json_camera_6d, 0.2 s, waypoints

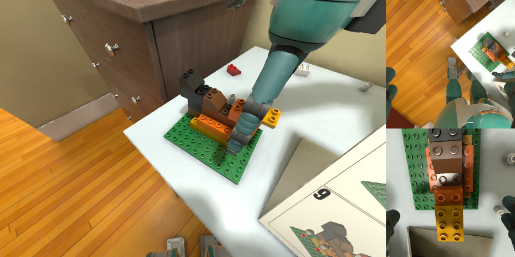R 91 -27 188, -4 64 77, 57 -62 54, 125, tips 0 -71 146, 12 70 147, -12 71 147. L -147 -226 -40, 0 59 81, 100 -5 4, 126, tips 0 75 145, 12 -74 147, -12 -74 147. Base. Head -4 54. Camera 224, 0 -59 -81
{"right": {"position": [0.091, -0.027, 0.188], "rotation": [-0.821, -0.463, 0.335, 0.570, -0.618, 0.542], "gripper": 0.125, "thumb": [0.000, -0.071, 0.146], "index": [0.012, 0.070, 0.147], "middle": [-0.012, 0.071, 0.147]}, "left": {"position": [-0.147, -0.226, -0.040], "rotation": [-0.066, -0.809, 0.585, 0.998, -0.052, 0.040], "gripper": 0.126, "thumb": [0.000, 0.075, 0.145], "index": [0.012, -0.074, 0.147], "middle": [-0.012, -0.074, 0.147]}, "base": [0.000, 0.000, 0.000], "head": [-0.065, 0.944]}

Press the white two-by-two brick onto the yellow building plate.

{"right": {"position": [0.098, -0.048, 0.173], "rotation": [-0.820, -0.459, 0.342, 0.571, -0.622, 0.536], "gripper": 0.103, "thumb": [0.000, -0.060, 0.146], "index": [0.012, 0.059, 0.147], "middle": [-0.012, 0.060, 0.147]}, "left": {"position": [-0.147, -0.225, -0.041], "rotation": [-0.066, -0.808, 0.585, 0.998, -0.053, 0.038], "gripper": 0.126, "thumb": [0.000, 0.075, 0.145], "index": [0.012, -0.074, 0.147], "middle": [-0.012, -0.074, 0.147]}, "base": [0.000, -0.001, 0.000], "head": [-0.067, 0.943]}
